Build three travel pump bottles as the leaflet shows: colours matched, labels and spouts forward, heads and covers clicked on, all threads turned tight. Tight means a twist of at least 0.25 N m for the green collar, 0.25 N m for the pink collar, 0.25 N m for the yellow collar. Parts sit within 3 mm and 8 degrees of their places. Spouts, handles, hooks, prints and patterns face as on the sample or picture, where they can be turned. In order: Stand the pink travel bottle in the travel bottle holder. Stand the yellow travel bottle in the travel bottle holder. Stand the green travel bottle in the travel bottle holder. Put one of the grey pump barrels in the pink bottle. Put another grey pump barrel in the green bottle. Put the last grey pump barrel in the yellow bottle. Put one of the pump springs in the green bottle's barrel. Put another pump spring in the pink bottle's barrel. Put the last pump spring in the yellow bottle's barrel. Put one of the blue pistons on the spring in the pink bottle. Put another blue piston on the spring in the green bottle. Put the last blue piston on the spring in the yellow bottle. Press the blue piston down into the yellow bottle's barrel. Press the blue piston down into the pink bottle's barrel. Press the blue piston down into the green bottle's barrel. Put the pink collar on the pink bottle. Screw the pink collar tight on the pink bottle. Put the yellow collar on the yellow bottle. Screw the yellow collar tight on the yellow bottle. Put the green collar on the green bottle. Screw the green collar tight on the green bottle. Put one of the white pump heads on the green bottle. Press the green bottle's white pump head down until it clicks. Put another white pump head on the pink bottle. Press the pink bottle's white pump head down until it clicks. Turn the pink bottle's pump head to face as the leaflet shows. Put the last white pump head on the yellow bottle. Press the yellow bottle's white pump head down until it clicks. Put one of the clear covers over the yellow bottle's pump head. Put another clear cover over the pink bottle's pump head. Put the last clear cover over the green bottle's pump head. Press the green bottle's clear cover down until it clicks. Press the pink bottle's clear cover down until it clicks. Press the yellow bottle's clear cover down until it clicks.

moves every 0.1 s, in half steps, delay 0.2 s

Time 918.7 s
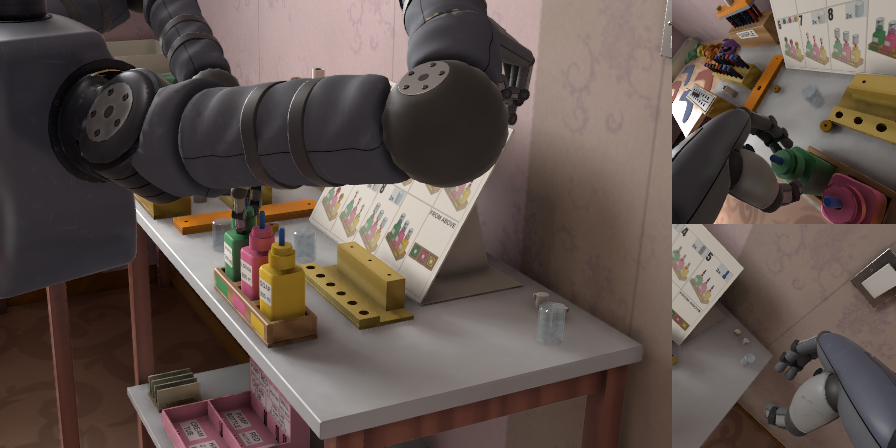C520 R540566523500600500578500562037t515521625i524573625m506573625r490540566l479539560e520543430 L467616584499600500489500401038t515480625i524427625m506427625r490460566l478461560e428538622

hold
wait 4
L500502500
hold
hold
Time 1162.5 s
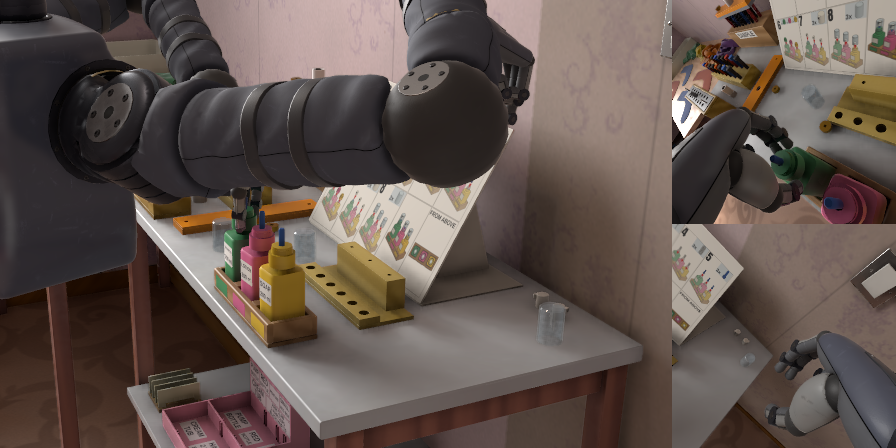C520 R540566523500600500578500562037t515521625i524573625m506573625r490540566l479539560e520543430 L467616584500600499488499401038t515480625i524427625m506427625r490460566l478461560e427538623

hold
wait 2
L500502500502502500500e503492495
L500502500501502498500
hold
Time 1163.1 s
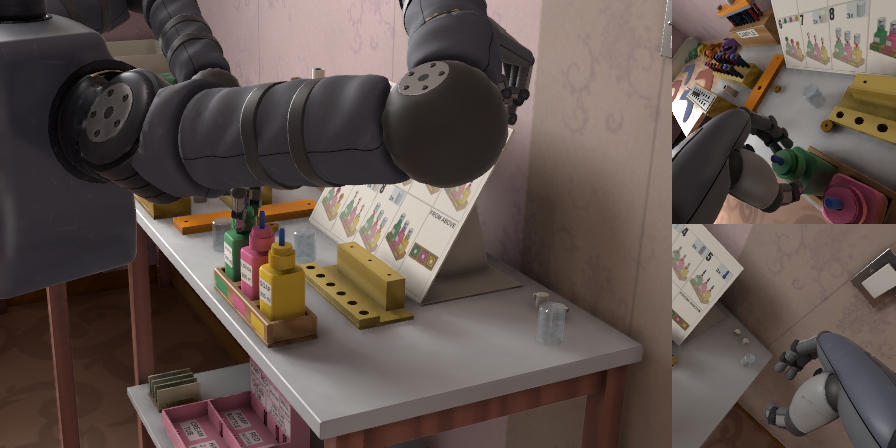C520 R540566523500600500578500562037t515521625i524573625m506573625r490540566l479539560e521543430 L467616584499600500489500401038t515480625i524427625m506427625r490460566l478461560e427538622

hold
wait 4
L500498500
hold
hold
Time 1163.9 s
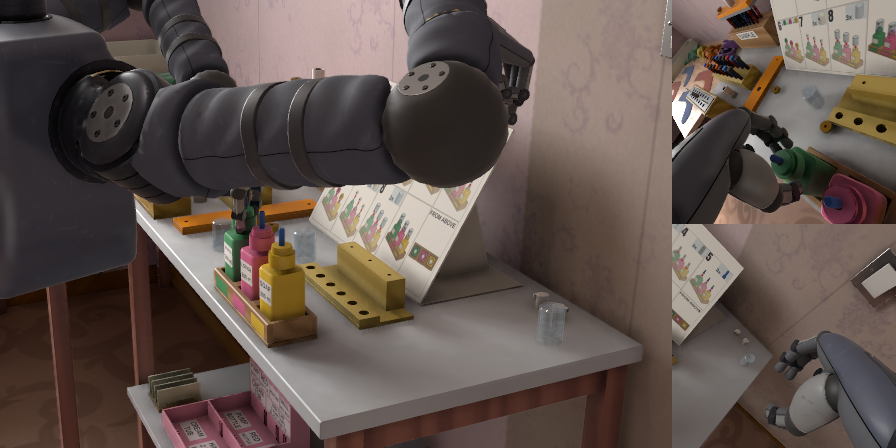C520 R540566523500600500578500562037t515521625i524573625m506573625r490540566l479539560e521543430 L467616584500600500488500401038t515480625i524427625m506427625r490460566l478461560e428537622

hold
hold
hold
L500500502500498502500
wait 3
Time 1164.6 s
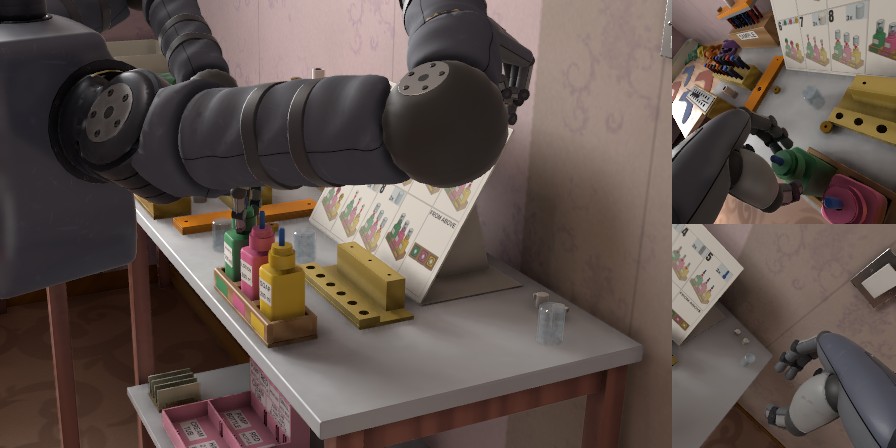C520 R540566523500600500578500562037t515521625i524573625m506573625r490540566l479539560e521543430 L467616584500600500489500401038t515480625i524427625m506427625r490460566l478461560e428537622

hold
hold
L498500499
L498502499498502499500
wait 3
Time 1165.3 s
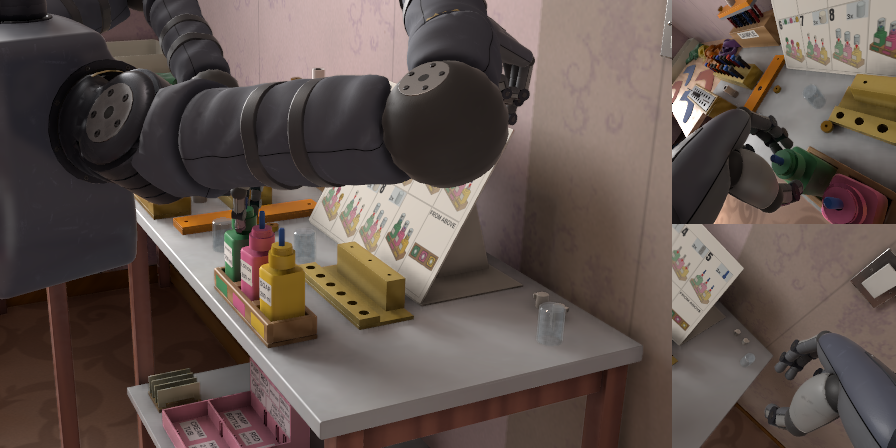C520 R541566523500600500578500562037t515521625i524573625m506573625r490540566l479539560e521543430 L467616584500600500489500401038t515480625i524427625m506427625r490460566l478461560e428537622

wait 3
L500498500
L500498500502500501500
hold
hold
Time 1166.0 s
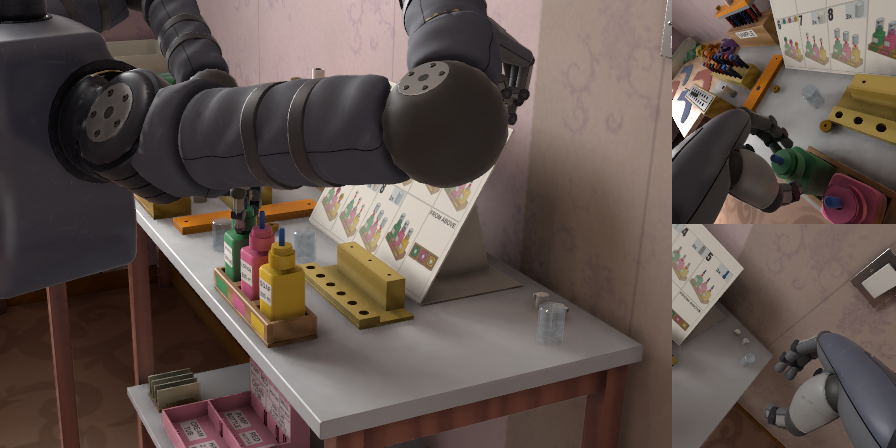C520 R540566523500600500578500562037t515521625i524573625m506573625r490540566l479539560e520543430 L467616584500600500488500401038t515480625i524427625m506427625r490460566l478461560e427537622

hold
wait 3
L500500500500498498500
hold
hold
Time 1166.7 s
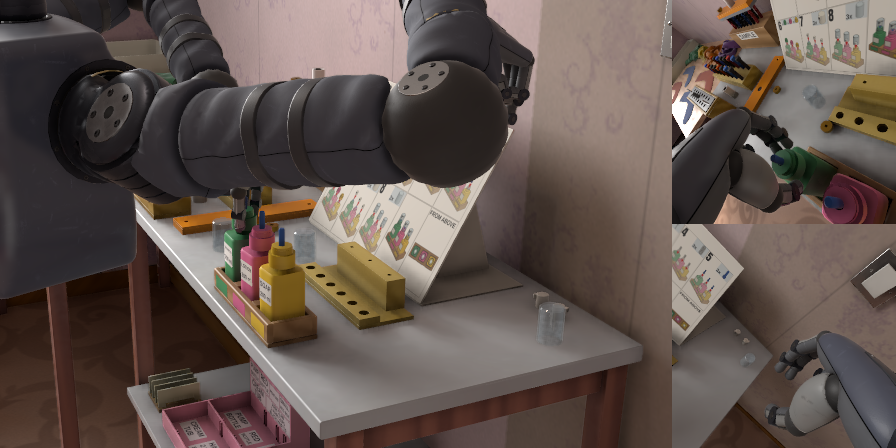C520 R540566523500600500578500562037t515521625i524573625m506573625r490540566l479539560e521543430 L467616584500600500488500401038t515480625i524427625m506427625r490460566l478461560e428537622

hold
hold
L500500500498500500500
L500500500498502500500
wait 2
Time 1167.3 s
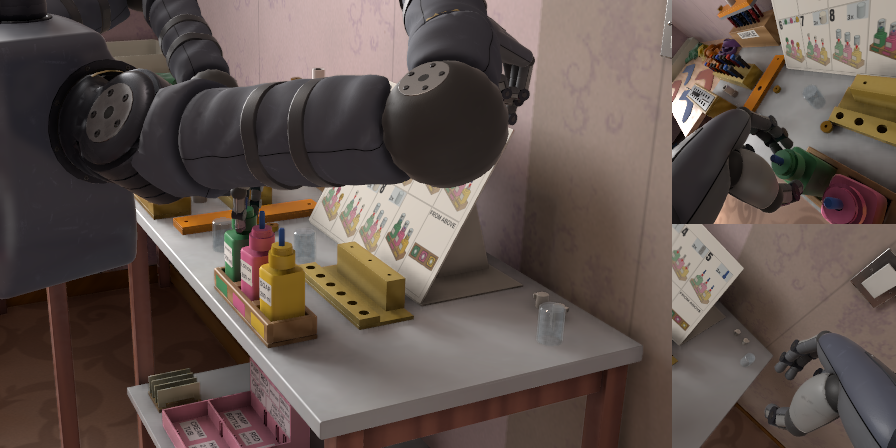C520 R540566523500600500578500562037t515521625i524573625m506573625r490540566l479539560e521543430 L467616584500600500489500401038t515480625i524427625m506427625r490460566l478461560e428537622

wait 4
L500500500502500501500
hold
L500498500500500500500
hold
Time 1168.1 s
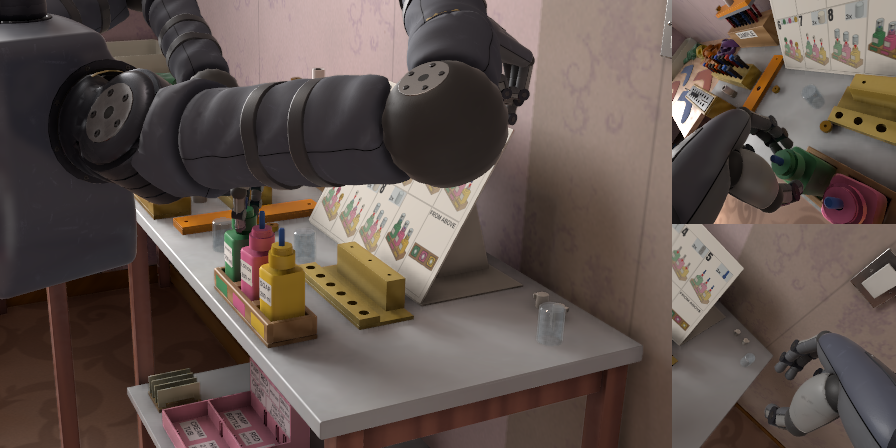C520 R540566523500600500578500562037t515521625i524573625m506573625r490540566l479539560e521543430 L467616584500600500488500401038t515480625i524427625m506427625r490460566l478461560e428537622

hold
hold
hold
hold
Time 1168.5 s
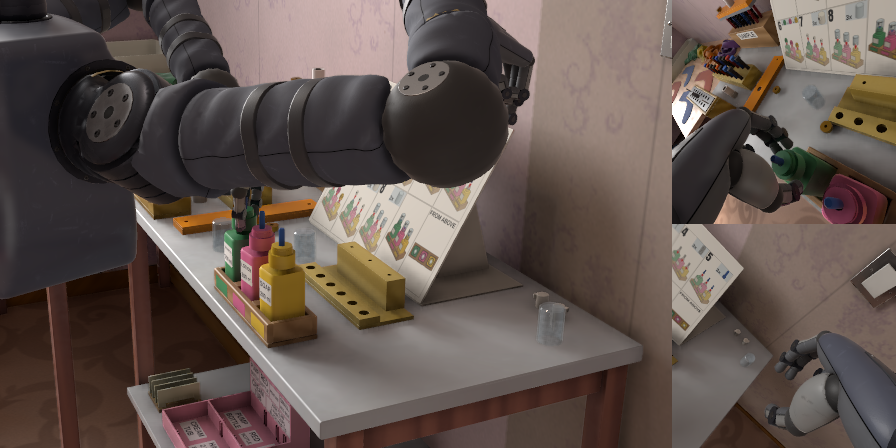C520 R540566523500600500578500562037t515521625i524573625m506573625r490540566l479539560e520543430 L467616584500600500488500401038t515480625i524427625m506427625r490460566l478461560e428537622

hold
hold
hold
hold
L498502500500498498500
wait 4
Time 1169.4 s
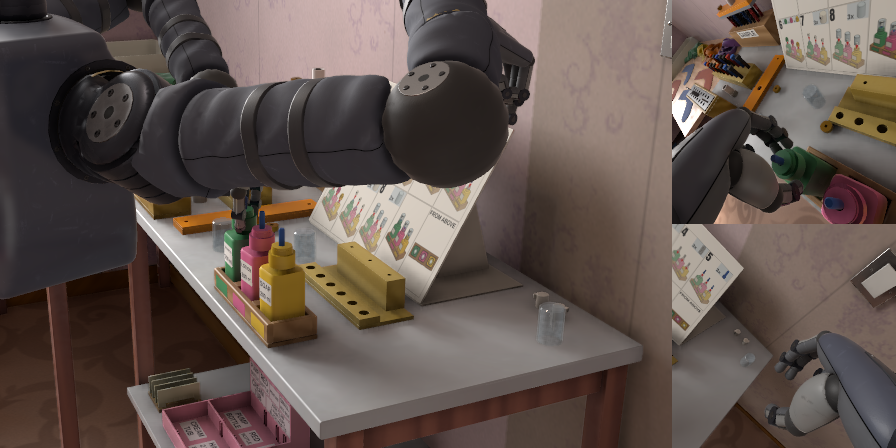C520 R540566523500600500578500562037t515521625i524573625m506573625r490540566l479539560e521543430 L467616584501600500489500401038t515480625i524427625m506427625r490460566l478461560e427537622

hold
hold
L502500500500502502500
hold
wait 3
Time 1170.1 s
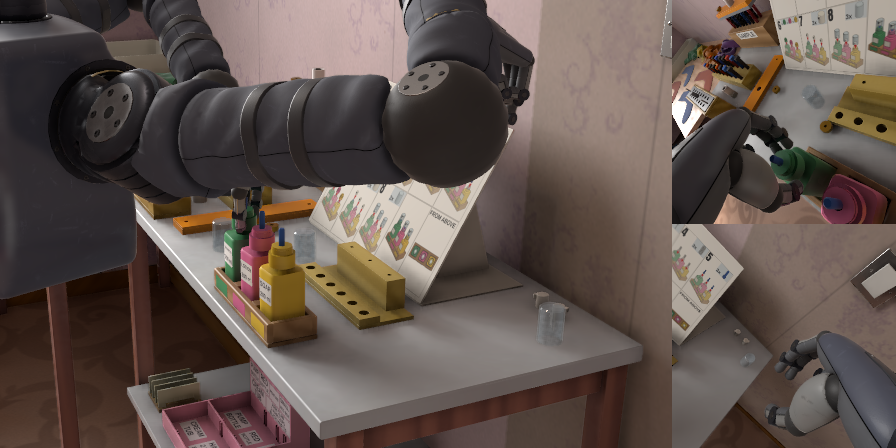C520 R540566523500600500578500562037t515521625i524573625m506573625r490540566l479539560e520543430 L467616584500600500488500401038t515480625i524427625m506427625r490460566l478461560e428537622

hold
L498498500
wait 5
L500500500500498498500
hold
hold
